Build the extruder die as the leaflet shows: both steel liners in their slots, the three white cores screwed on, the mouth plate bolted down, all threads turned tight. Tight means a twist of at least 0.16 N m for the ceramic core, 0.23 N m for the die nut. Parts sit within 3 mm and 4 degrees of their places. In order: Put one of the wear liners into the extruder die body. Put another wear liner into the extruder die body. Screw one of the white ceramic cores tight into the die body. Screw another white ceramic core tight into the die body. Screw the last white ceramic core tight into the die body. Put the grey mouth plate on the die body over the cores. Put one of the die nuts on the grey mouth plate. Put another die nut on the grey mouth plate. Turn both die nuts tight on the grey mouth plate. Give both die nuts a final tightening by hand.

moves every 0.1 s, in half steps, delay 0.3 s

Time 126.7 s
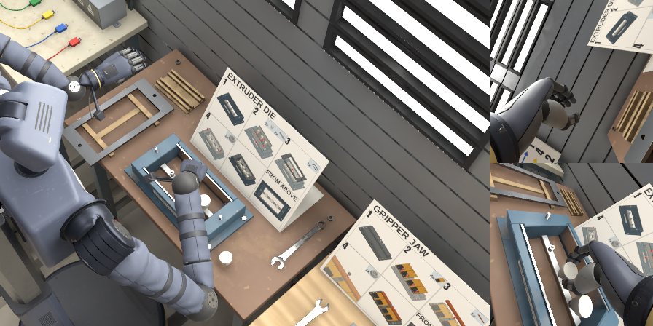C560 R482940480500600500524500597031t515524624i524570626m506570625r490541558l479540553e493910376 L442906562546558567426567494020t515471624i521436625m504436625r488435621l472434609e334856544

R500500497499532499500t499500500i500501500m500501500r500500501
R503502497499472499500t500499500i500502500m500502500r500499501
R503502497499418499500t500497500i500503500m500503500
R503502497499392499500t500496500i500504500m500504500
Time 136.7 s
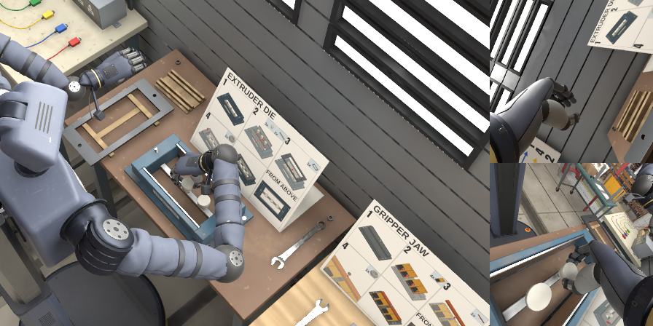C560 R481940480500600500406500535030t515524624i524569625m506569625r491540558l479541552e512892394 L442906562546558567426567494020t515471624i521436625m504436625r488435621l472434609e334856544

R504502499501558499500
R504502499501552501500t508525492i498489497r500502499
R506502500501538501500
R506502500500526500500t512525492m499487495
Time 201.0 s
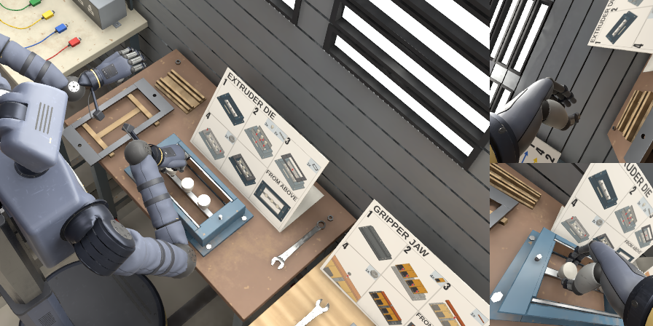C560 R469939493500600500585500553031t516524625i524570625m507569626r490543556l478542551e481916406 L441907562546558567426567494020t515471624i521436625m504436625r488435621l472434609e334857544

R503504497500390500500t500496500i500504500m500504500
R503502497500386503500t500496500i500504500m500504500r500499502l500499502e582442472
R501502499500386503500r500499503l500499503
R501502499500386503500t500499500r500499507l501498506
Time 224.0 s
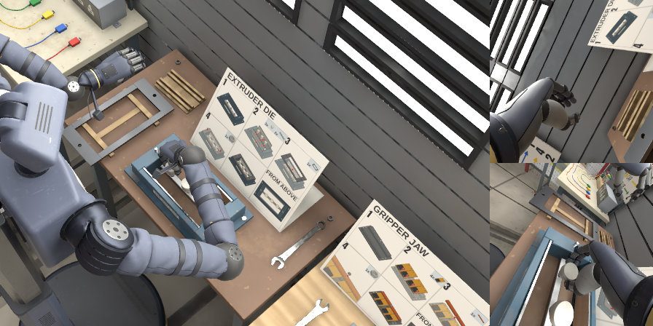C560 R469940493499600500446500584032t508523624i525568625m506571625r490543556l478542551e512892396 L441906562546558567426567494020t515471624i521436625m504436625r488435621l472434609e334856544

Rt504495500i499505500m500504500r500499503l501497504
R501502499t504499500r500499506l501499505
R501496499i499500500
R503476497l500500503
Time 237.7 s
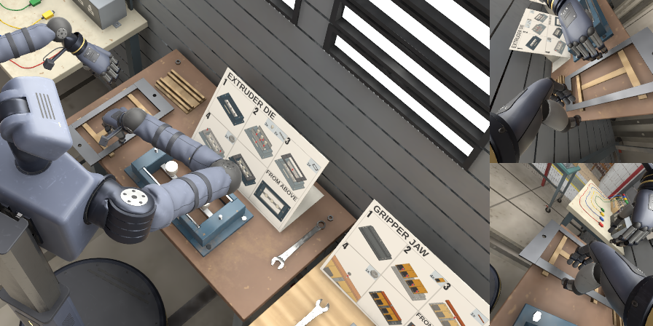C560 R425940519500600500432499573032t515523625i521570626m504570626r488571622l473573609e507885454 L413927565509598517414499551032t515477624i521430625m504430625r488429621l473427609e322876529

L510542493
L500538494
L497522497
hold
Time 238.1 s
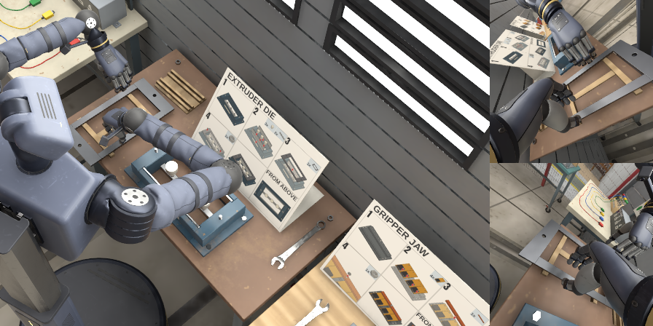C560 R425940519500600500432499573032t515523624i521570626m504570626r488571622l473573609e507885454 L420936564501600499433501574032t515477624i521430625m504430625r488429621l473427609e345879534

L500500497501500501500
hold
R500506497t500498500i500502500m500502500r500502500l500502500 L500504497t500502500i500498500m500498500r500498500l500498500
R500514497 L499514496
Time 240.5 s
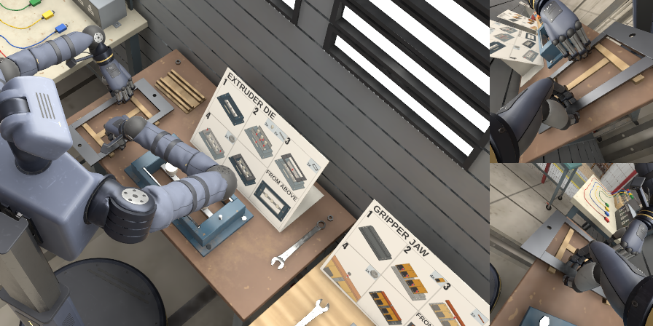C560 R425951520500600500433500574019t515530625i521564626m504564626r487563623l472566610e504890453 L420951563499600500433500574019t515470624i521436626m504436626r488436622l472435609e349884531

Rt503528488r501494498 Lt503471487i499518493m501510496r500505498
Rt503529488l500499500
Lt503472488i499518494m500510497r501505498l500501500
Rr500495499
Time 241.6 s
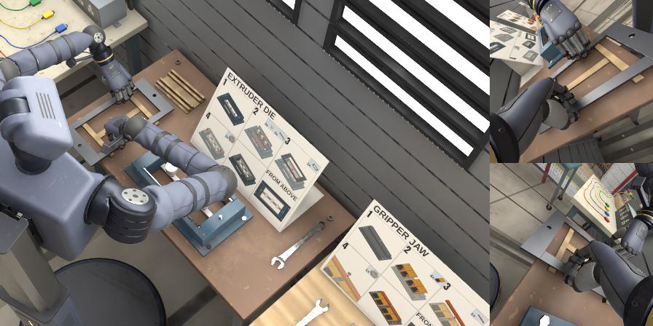C560 R425949520500600499433501574015t515532624i522562626m504563626r487563622l472557610e505889453 L420949563499600500433499574015t516468624i521438626m504437626r488438621l472441609e348883532

R501440493 L503434494
R511450486500496500500e518466504 L507442487501494499500
R523458480500490500500e527466493 L510454479501490499500
R535470473500482500500e534468480 L510466470501482499500
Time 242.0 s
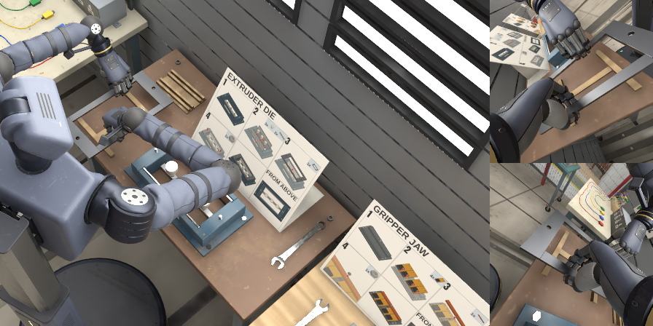C560 R425938520500600500433500574015t515532624i522562626m504563626r488563622l472557610e507885455 L420939563499600500433499574015t516468624i521438626m504438626r488438621l472441609e345880534

R544482468500476500500e538468473 L511476463500474500500
R552490465500474500500e540470466 L513484456500472500500
R554492463500474500500e537474463 L516488453501472499500
R555494465500474500500e533478462 L517490452501472499500
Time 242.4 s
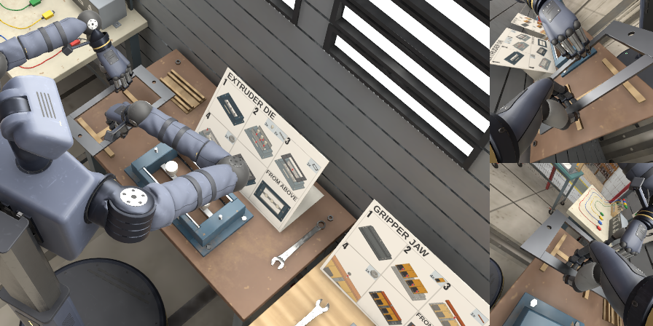C560 R430930517500600499427500569015t515532624i522562626m504563626r488563622l472557610e512879453 L421930560499600500428499569015t516468624i521438626m504438626r488438621l472441609e341877534

R554496466500474500500e528482463 L517492452501472499500
R554496466500474500500e523486466 L517490452501472499500
R552496468500474500500e520486469 L517492449501472499500
R552496468501474499500e517486472 L517492449501472499500
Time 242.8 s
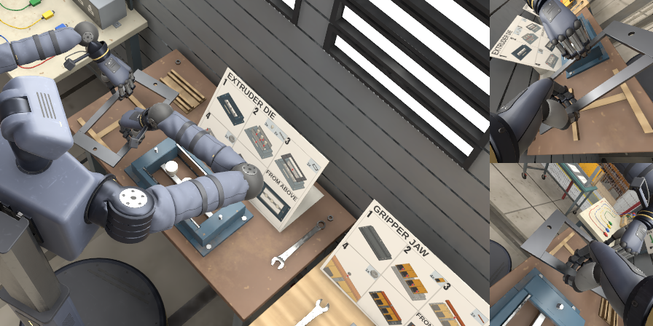C560 R441929510500600500415500553015t515532624i522562626m504563626r488563622l472557610e521873444 L424929551499600500415499553015t516468624i522438626m504438626r488438621l472441609e334879532

R551496469500474497500 L518490448501472499500
R552496470499474499500 L520492446500472500500
R551494472500474500500 L520492446500472500500
R551496472500474500500 L520492446501472499500
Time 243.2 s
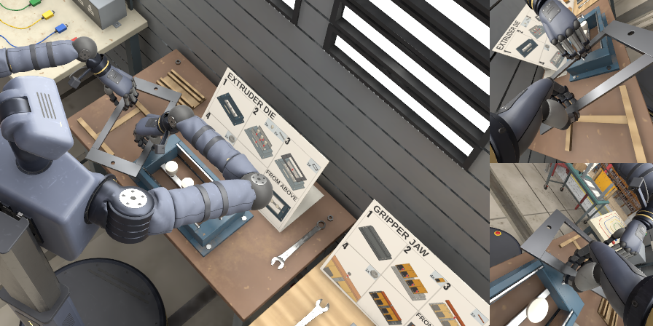C560 R453929504500600500406500535015t515532624i522562626m504563626r488563622l472557610e526870436 L428929541499600500406499535015t516468624i522438626m504437626r488438621l472441609e330879530

R548496472500472500500 L521492445501472499500
R548498472499474499500 L521494442501472499500
R548498475500474497500 L521492442501472499500t501472489m501510495r500504499
R548496477501474499500 L523492443501472499500
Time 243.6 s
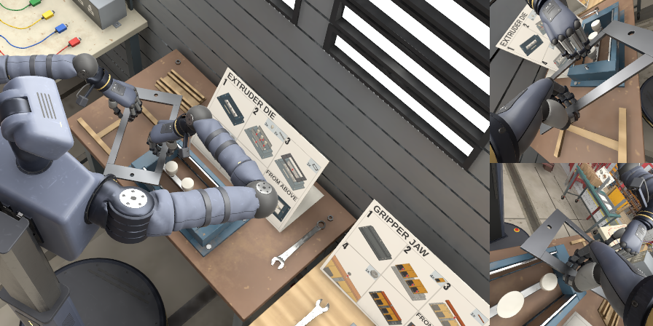C560 R464928499499600500401499515015t515532624i522562626m504563626r488563622l472557610e528869430 L433929530499600500401499516015t516468624i522438626m504437626r488438621l472441609e329882529

R547496476500474500500e503490500 L524494442501472499500
R545498475499474499500e501490504 L525494441500472500500
R545498477500474497500e500494506 L525494441500472500500
R544498479501474499500e500496506 L527496439503472500500
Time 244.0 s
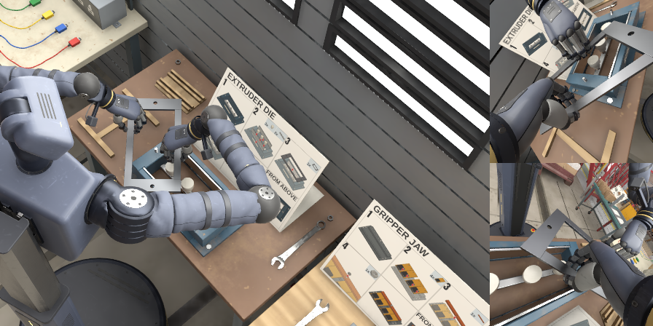C560 R475928494499600500400500495015t515532624i522562626m504563626r488563622l472557610e530868426 L437928518500600500400499495015t516468624i522438626m505437626r488437622l472441609e334887527

R542498477501474499500e500494508 L527496439503472500500
R542498477500474497500 L528494438500472500500
R541496479500474497500 L528494438500472500500
R540498480499474499500 L528496438501472499500
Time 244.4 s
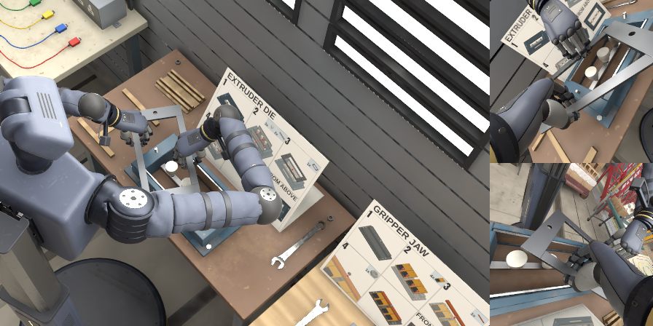C560 R486929490499600500404499472015t515532624i522562626m504563626r488563622l472557610e531866425 L444929504499600500404499472015t515468624i522438626m505437626r488437622l472441609e347898522

R538498482499474499500 L530496439501472499500
R537498480500474497500 L531496438500472500500
R537498480501474499500 L533496436500472500500e575520456
R533498482501474499500 L531498438500474500500e571516455
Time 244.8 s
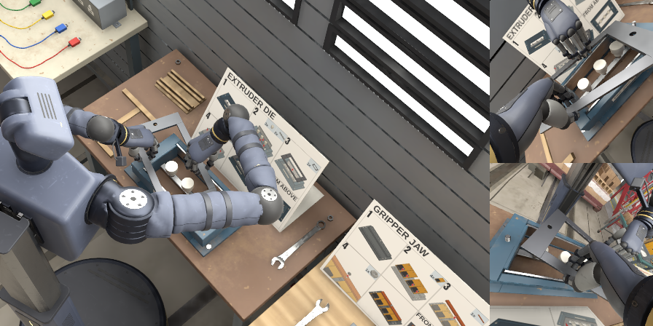C560 R494929486499600500410499456015t515532624i522562626m504563626r488563622l472557610e531865425 L450929494500600500410499456015t515468624i522438626m505437626r488437622l472441609e358904517

R530502484500476497500 L528500443501476499500e562514455
R517508489500484497500 L518506462500484500500e537510469
R507512493 L507512482500492500500e513504487
R500508497 L499508493
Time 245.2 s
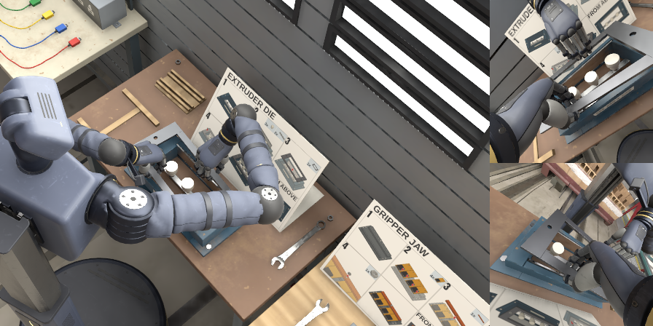C560 R502929483499600500421500439015t515532624i522562626m504563626r488563622l472557610e531864425 L457929481500600499421499439015t515468624i522438626m505437626r488437622l472441609e374909507

R497502497
L496496496
R499496496
hold
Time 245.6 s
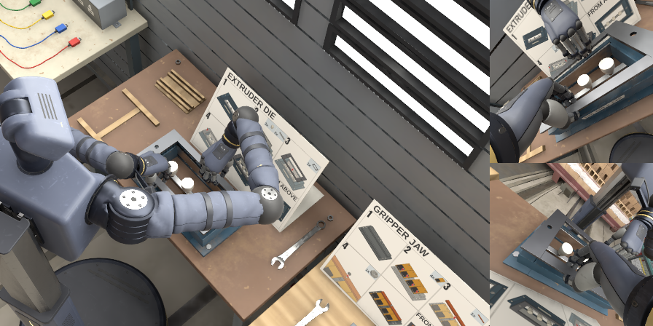C560 R504932482500600500426500433015t515532624i522562626m504563626r488563622l472557610e531865425 L460932477500600499426499433015t515468624i522438626m505437626r488437622l472441609e379911502

R499498499503500500500 L497498494503500500500
R497502497506500500500 L494502494506500500500
R496504496507500499500 L494504494506500500500
R499506496 L497506494506500500500
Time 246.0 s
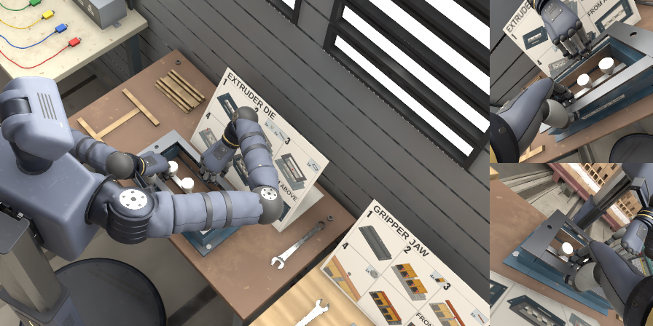C560 R504932481500600500426500433015t515532624i522562626m504563626r488563622l472557610e531865425 L460932477500600499426499433015t515468624i522438626m505437626r488437622l472441609e378911502

R500508497 L497508494
R499510499 L496510496
R497512497 L496510496t502473489i498518493r501506498
R499512496 L497510494
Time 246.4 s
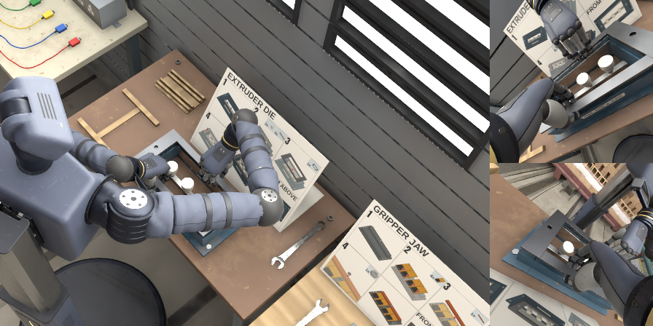C560 R504934481499600503426502432015t515532624i522562626m504562626r488562622l472557610e531865423 L460934476499600503426502433015t515468624i522438626m505437626r488437622l472441609e379911502

R500510497 L497510494
R499510499t504529487i498481492 L497508497
L497504497
hold
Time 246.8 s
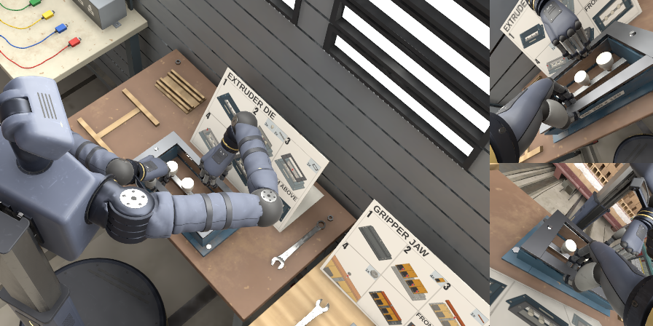C560 R504937481499600503426502432015t515532624i522562626m504563626r488562622l472557610e530867424 L460937476499600504426502433015t515468624i520438626m505437626r488437622l472441609e377912501

hold
R497496497500500500500 L499496499
hold
hold
hold
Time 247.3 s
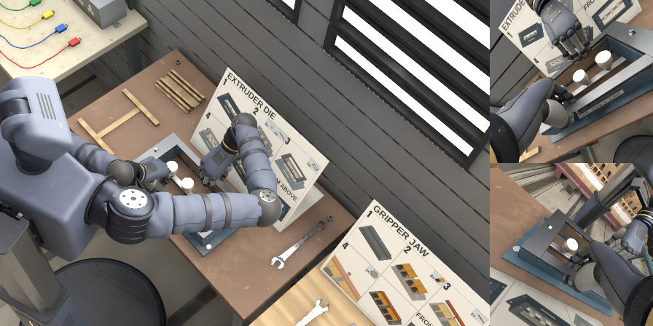C560 R504938481500600503426502432015t515532624i520562626m504562626r488562622l472557610e530867424 L460938476500600504426502433015t515468624i520438626m505437626r488438622l472441609e377912501

R497494497500500500500 L497496497
hold
R497496497
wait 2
R497500497t502515495i501490497m500495498r500497499 L497500497t501485495i500509497m500505498r500502499
Rt499500500i500499500m500499500r500500501 Lt501500500i500501500m500501500r500501500
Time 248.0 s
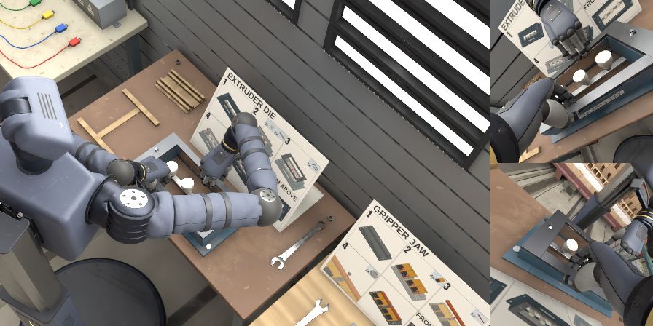C560 R504938481499600503427501432015t515532624i520562626m504562626r488562622l472557610e530867424 L460938476499600503426502433015t515468624i520438626m505437626r488438622l472441609e377912501

Rt500499500i500502500m500502500r500502500l500502500 Lt500501500i500498500m500498500r500498500l500498500
Rt500498500i499503500m500503500r500503500l500503500 Lt500503500i500497500m500497500r500497500l500497500
Rt500497500i499504500m500504500r500504499l500505500 Lt500503500i500496500m500496500r500496500l500495500
Rt500493500i500507500m500507500r500508500l500507500 Lt500508500i500493500m500493500r500493500l501491500
Rr500506500l500512500 Lt500506500i500495500m500495500r500495500l500491500
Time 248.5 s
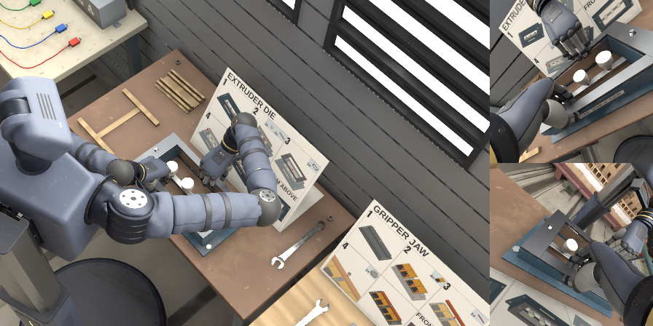C560 R504938481499600503427501432019t515529625i520563626m504563626r488563623l472557610e530867424 L460938477500600504426502433019t515470625i520436626m505436626r488437622l472441609e377912501

Rt500496500i501504499m500504499r500504500l500511500 Li501497499l500491500
Rt500499500m500501499
hold
Ri501500500 Lm499500499
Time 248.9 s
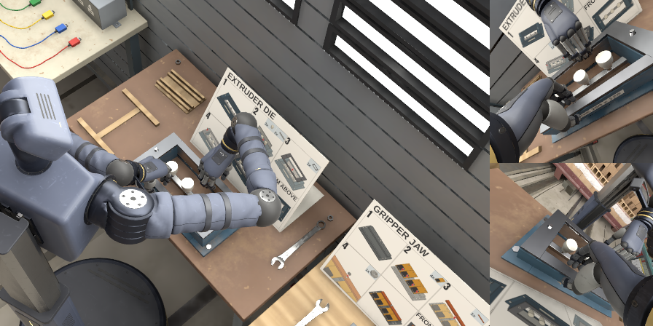C560 R504938481499600503427502432031t515524625i520569626m504570626r488570622l472566610e530867424 L460938476500600504426502433031t515476625i520430626m505430626r488430622l473432610e377912501

hold
Rt500501500
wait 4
L496502496
hold
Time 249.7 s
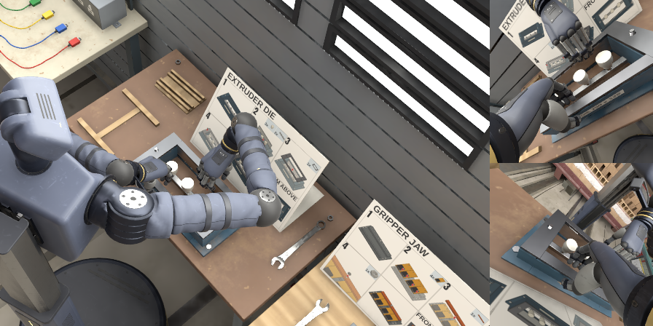C560 R504938481499600503427501432032t515523624i521570625m504571625r488571622l472573610e530867424 L460938476499600504426502433033t515477624i521430625m504429625r488430622l472427610e377912501

hold
hold
R500486497501502499500 L497486497
R500472497 L497470497
R499464499 L497464497
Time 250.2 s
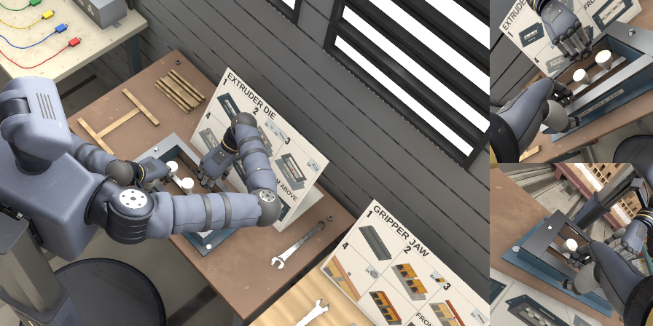C560 R504938481499600503427501432032t515523624i521570625m504571625r488571622l472573610e530867424 L460938476500600504426502433033t515477624i521429625m504429625r488430622l472427610e377912501

R500466497 L499466496
R500478497 L499478499
hold
hold
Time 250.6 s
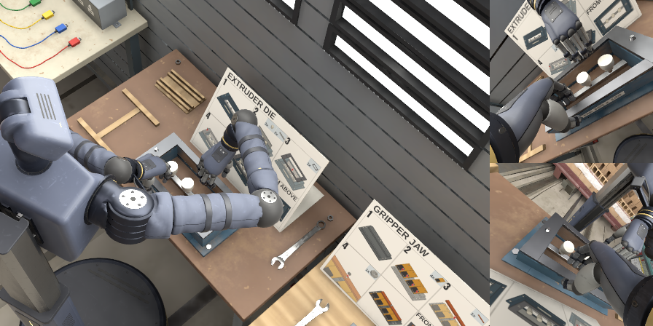C560 R504932481500600504426502433032t515523624i521570625m504571625r488571622l472573610e531865423 L459932476500600504426502433033t515477624i521429625m504429625r488430622l472427610e379911501

hold
hold
hold
R497502497
hold
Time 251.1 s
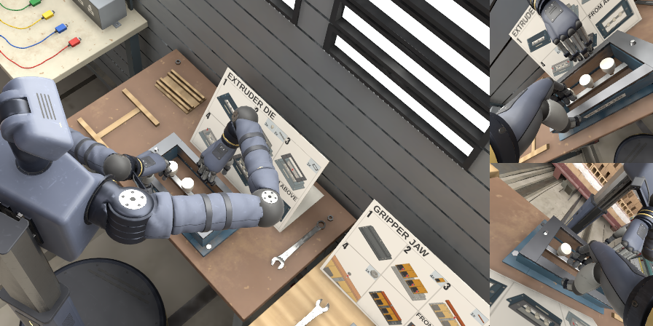C560 R504930481500600504426502433032t515523624i521570625m504571625r488571622l472573610e531864423 L459930476499600504426502433033t515477624i521429625m504429625r488430622l472427610e380911501

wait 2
Rt500499500i500502501m500499500
Rt500491501i499510502m500492496r500495497l501499499
Rt499479502i496523502m501476477r501478485l503486495
Rt500471499i495529498m501476462r502472467l506471481
Rt500473497i495524496m502484461r502476454l506469463
Rm501497475r502490460l505481459
